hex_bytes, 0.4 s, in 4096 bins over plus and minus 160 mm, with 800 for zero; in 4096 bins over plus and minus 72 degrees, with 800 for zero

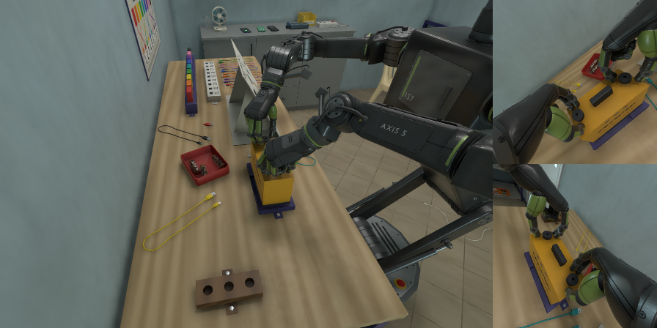R 57 425 591, 14 98 -13, -69 0 -72, 34, tips 15 22 125, 24 71 125, 6 71 125, -10 41 65, -21 39 60. L 81 424 455, 0 99 17, 100 0 -1, 34, tips 15 -22 124, 23 -72 125, 6 -72 125, -10 -41 66, -22 -39 59. Base. Camera 566, 0 67 74, 100 0 0

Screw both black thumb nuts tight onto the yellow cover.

7EB7F37FE8158B07B6A578008008008008008008008008008017F780C8008008008078008028F58AF412A3B800800800800800800800800800800800800800800800800800800
